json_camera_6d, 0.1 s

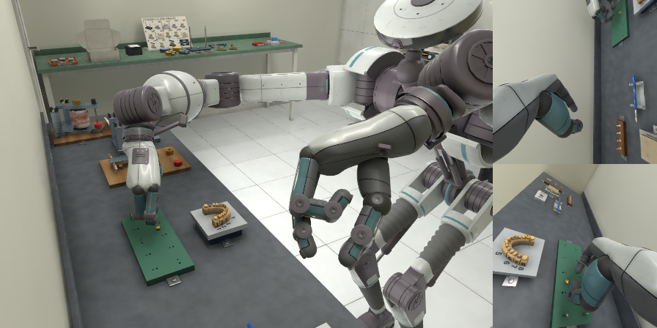R -209 119 843, -1 90 44, 11 44 -89, 6, tips 24 40 133, 26 77 135, 9 54 93. L 91 89 415, -24 93 -29, 96 19 -20, 10, tips 21 -36 153, 23 -80 155, 9 -55 93. Base. Camera 527, 0 -90 -44
{"right": {"position": [-0.209, 0.119, 0.843], "rotation": [0.994, -0.043, 0.103, 0.111, 0.435, -0.893], "gripper": 0.006, "thumb": [0.024, 0.040, 0.133], "index": [0.026, 0.077, 0.135], "middle": [0.009, 0.054, 0.093]}, "left": {"position": [0.091, 0.089, 0.415], "rotation": [0.135, 0.327, 0.935, 0.960, 0.189, -0.205], "gripper": 0.010, "thumb": [0.021, -0.036, 0.153], "index": [0.023, -0.080, 0.155], "middle": [0.009, -0.055, 0.093]}, "base": [0.000, 0.000, 0.000]}

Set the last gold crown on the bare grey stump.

{"right": {"position": [-0.209, 0.120, 0.844], "rotation": [0.994, -0.043, 0.102, 0.111, 0.436, -0.893], "gripper": 0.006, "thumb": [0.024, 0.040, 0.133], "index": [0.026, 0.077, 0.135], "middle": [0.009, 0.054, 0.093]}, "left": {"position": [0.091, 0.089, 0.415], "rotation": [0.135, 0.327, 0.935, 0.960, 0.190, -0.205], "gripper": 0.010, "thumb": [0.022, -0.037, 0.154], "index": [0.023, -0.079, 0.155], "middle": [0.009, -0.055, 0.093]}, "base": [0.000, 0.000, 0.000]}
